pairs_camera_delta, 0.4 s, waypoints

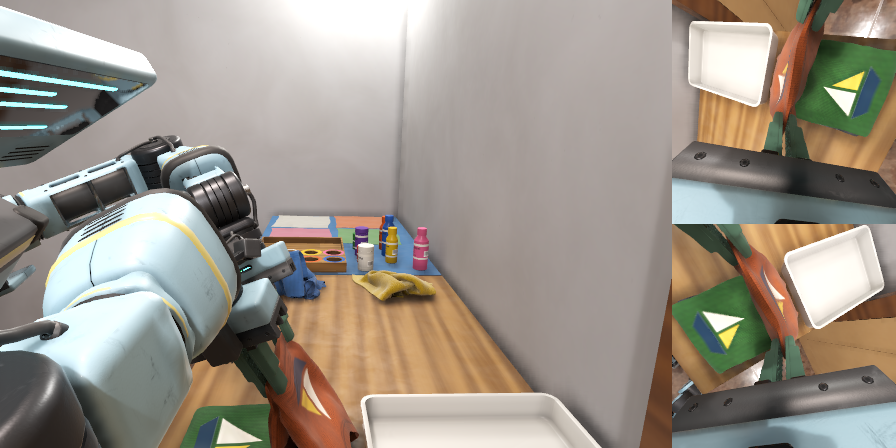R -74 183 518, 42 82 39, 90 -33 -27, 7. L -77 157 639, 42 91 2, -90 42 5, 6. Base. Camera 455, 2 -98 -22

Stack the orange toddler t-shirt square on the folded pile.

R: position x=-31 y=+29 z=+6 rotation rx=-2.4 ry=-3.5 rz=-4.6 grip=-1 | L: position x=-31 y=+29 z=+6 rotation rx=+0.1 ry=+0.7 rz=-2.9 grip=-6 | base forward=+0 left=+0 turn_left=+0.0
